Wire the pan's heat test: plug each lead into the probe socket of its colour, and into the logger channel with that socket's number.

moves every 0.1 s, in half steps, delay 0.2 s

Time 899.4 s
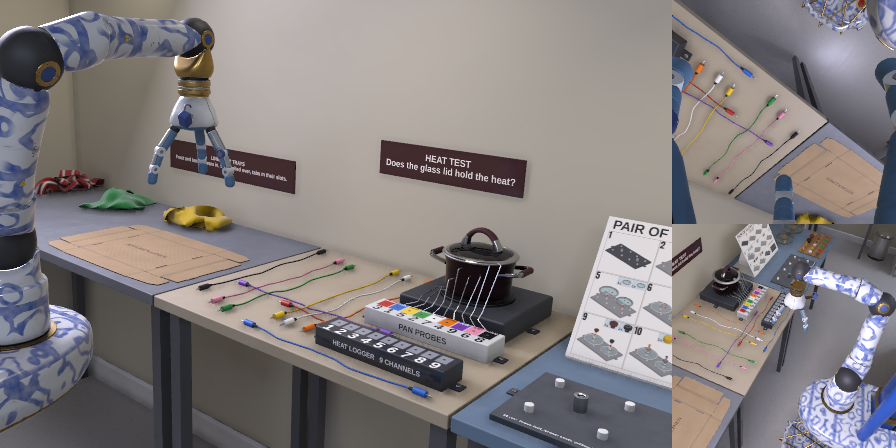C514 R436562592500600500413500549142t500418647i571541647m429541647e389509527

hold
R500494500
R500480500e500482500
R500466500e500464500
R500462500e500456500
R500470500e500466500
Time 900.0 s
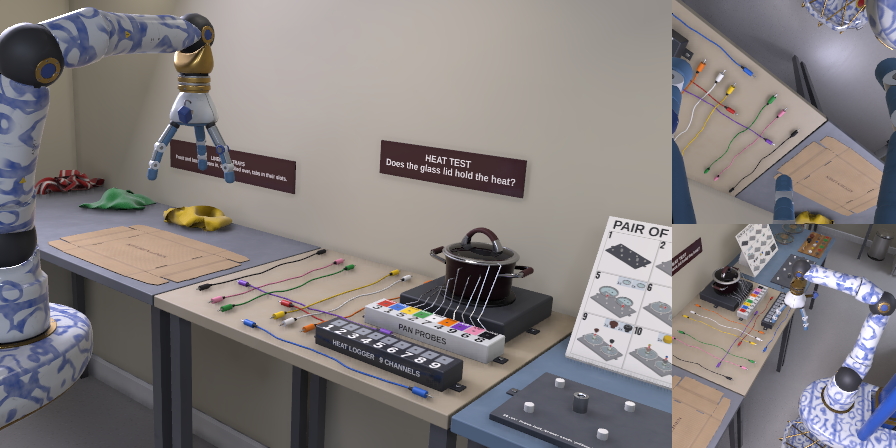C514 R436558592500600500413500549142t500418647i571541647m429541647e389506527

R500482500e501482499
hold
hold
hold
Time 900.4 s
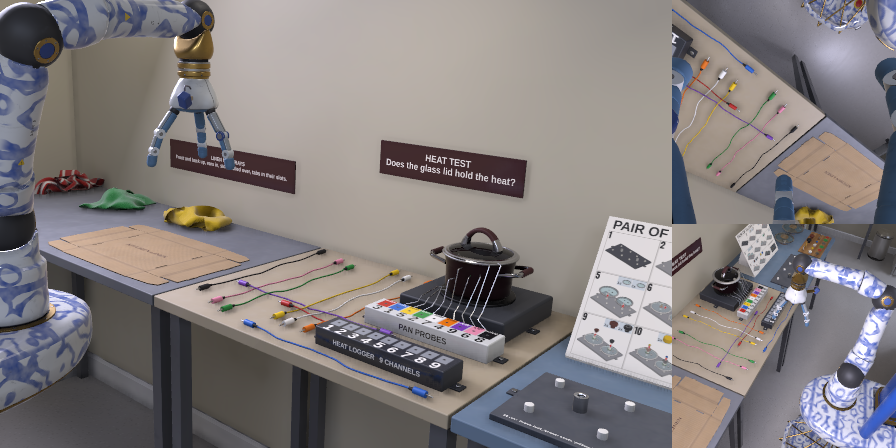C514 R436554592500600500413500549142t500418647i571541647m429541647e389501527

B502496500
B506487500
B512476500
B517465500
B521456500
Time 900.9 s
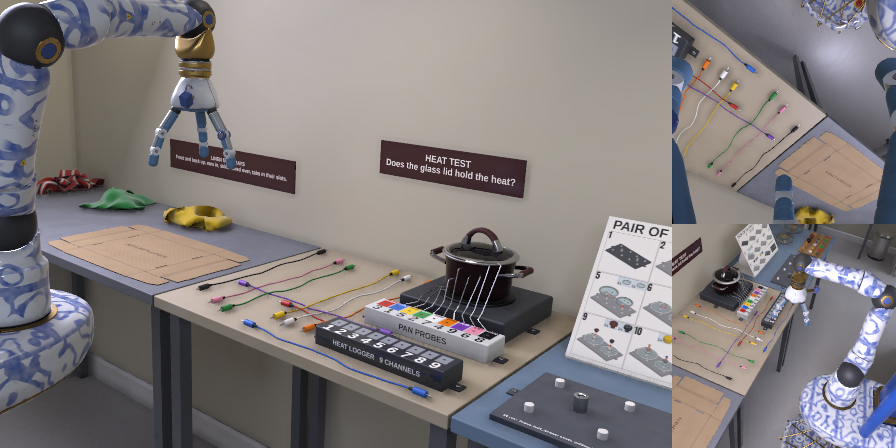C514 R439553592501600500413500549142t500418647i571541647m429541647e394501526

B524449500
B527445500
B528442500
B528441500
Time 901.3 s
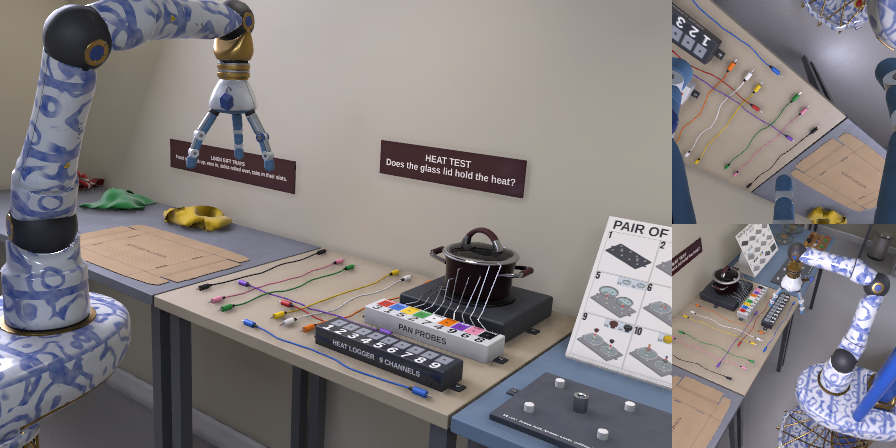C514 R461553591500600500413500549142t500418647i571541647m429541647e417501525

B528441500
B527445500
B524450500
B520458500
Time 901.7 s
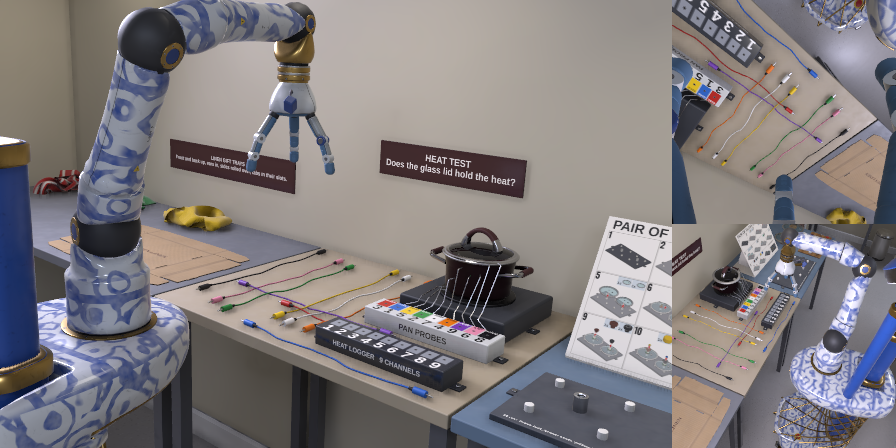C514 R489554589500600500413500549142t500418647i571541647m429541647e445501523

B516467500
B511477500
B506488500
hold
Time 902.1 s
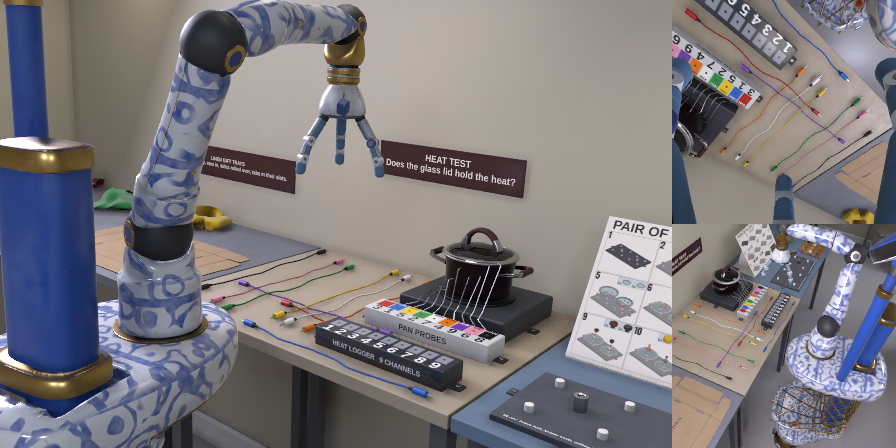C514 R508554588500600500413500549142t500418647i571541647m429541647e461501522

hold
hold
hold
hold
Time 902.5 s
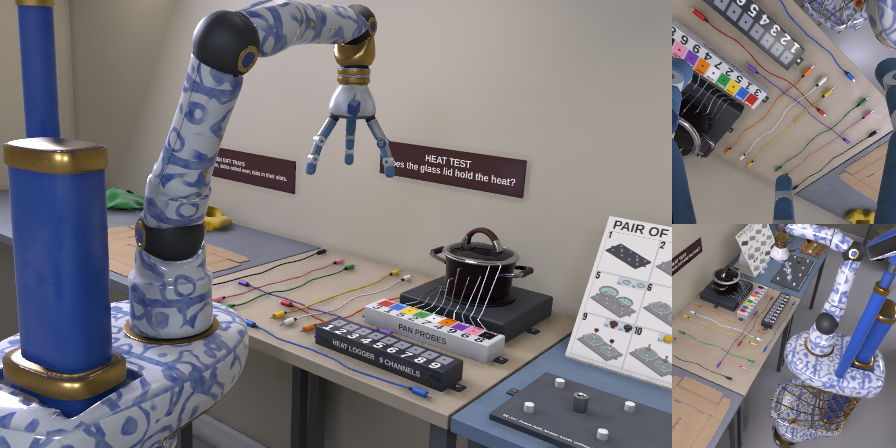C514 R509553588500600500413500549142t500418647i571541647m429541647e462501522

hold
R494504506500504500500t500503500i497499500m503498500
R486514511500510500500t500509500i493496500m507496500
R471532525500522500500t500512500i490494500m510494500
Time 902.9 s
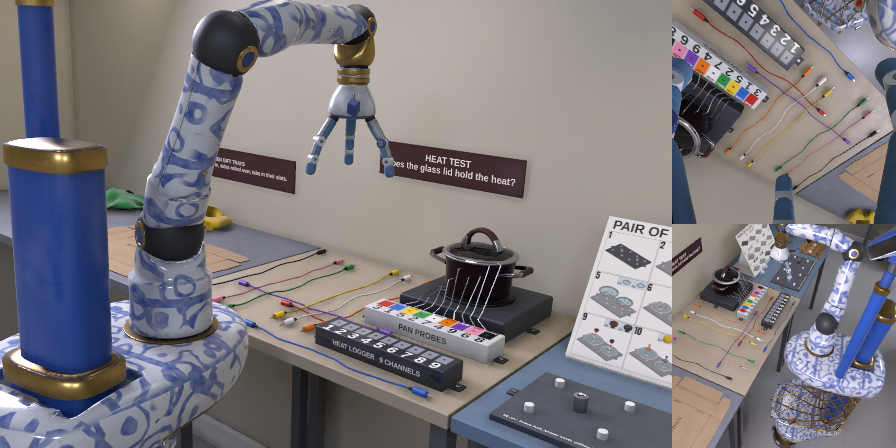C514 R509554588500600500413500549142t500418647i571541647m429541647e462501522

R455550537500534500500t500511500i491494500m509495500
R442568547501546499500t500508500i491495500m509495500
R435580553503552500500t500506500i491495500m509495500
R432584556503554500500t500505500i491495500m509495500
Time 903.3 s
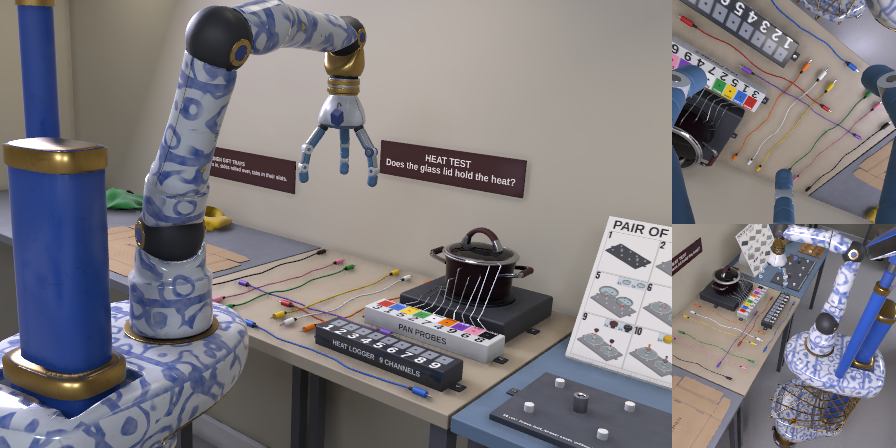C514 R502562594501600500424500565122t500431647i560534647m440535647e456498526

R431584558503552500500t500505500i491495500m509495500
R431586558503552500500t500506500i491495500m509495500
R432586556503554500500t500507500i491494500m509494500
R432584556503554500500t500508500i490494500m510494500
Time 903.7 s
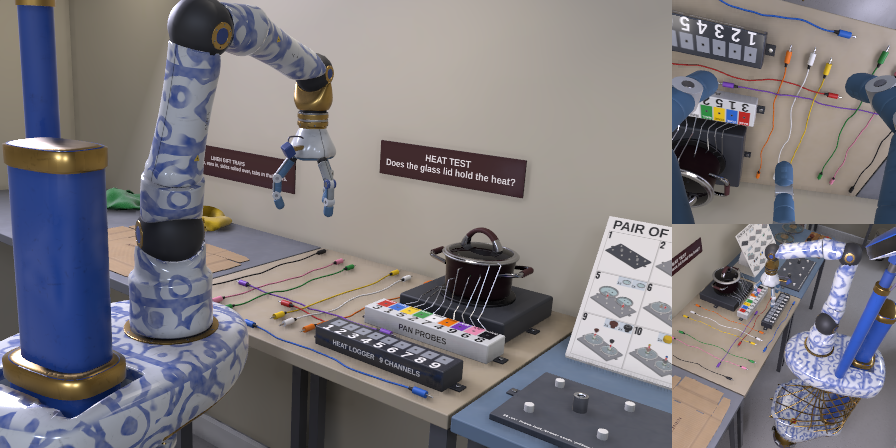C514 R489578604501600501450500587105t500437647i551529647m449529647e449495535

R432584556503554500500t500508500i490494500m510494500
R433584558504554502500t500508500i490494500m510494500
R432584559504554502500t500508500i489494500m511494500e431520604
R432584559503554500500t500509500i489494500m511494500e428530601
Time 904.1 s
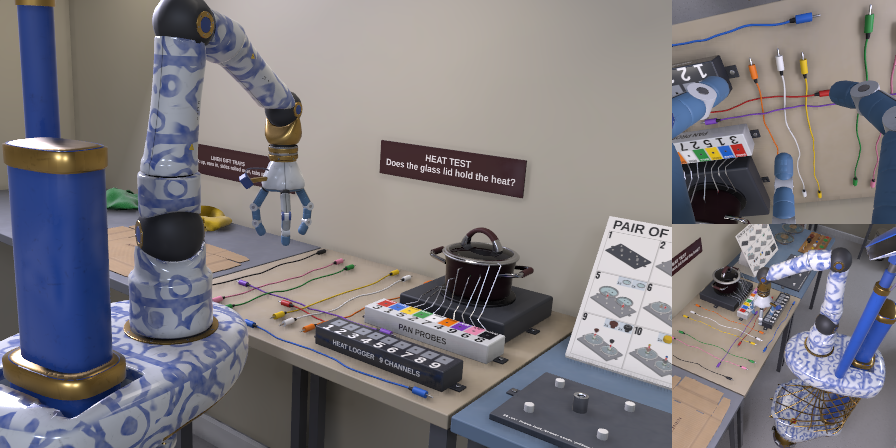C514 R473599617502600501492499600079t500447647i539522647m461522647e436495559

R432584559503552500500t500512500i495497500m505497500e434538596
R436584555504552502500t500512500i495497500m505497500e441544586
R441580551506552500500t500513500e447546578
R455572540506548500500t500505499i491495498m509495498e459544564
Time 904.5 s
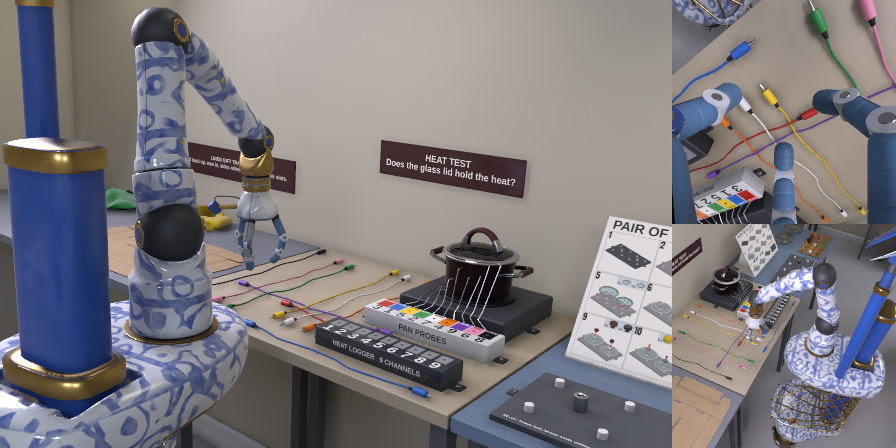C514 R460615628502600501527499596057t500457647i529517647m471516647e424500576

R470562526504540502500t500516494i478487490m522487490
R485544514504530502500t500504499i497498499m503499499
R494526506503518500500t500501501i506504502m494504502
R499510501501508501500t500495503
